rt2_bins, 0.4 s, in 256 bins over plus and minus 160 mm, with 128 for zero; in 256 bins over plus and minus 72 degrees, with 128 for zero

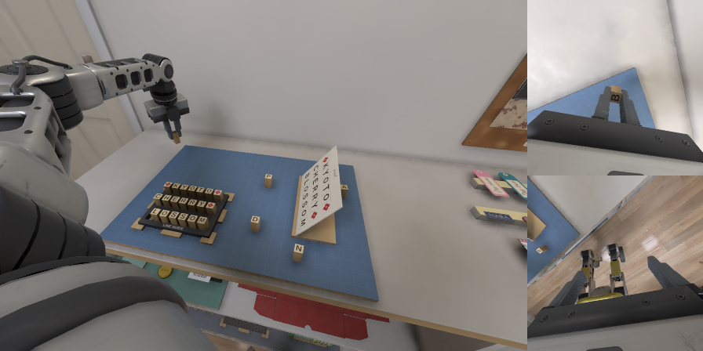R 290 -170 264, 0 0 -100, 0 -100 0, 110. L 418 660 96, 4 17 -99, 98 -19 1, 17. Base. Head 37 40. Camera 108 51 433, 61 46 -65, 60 -80 0

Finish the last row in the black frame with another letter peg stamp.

0 128 128 128 128 128 128 0 94 99 131 128 128 77 255 128 128 128 128 128
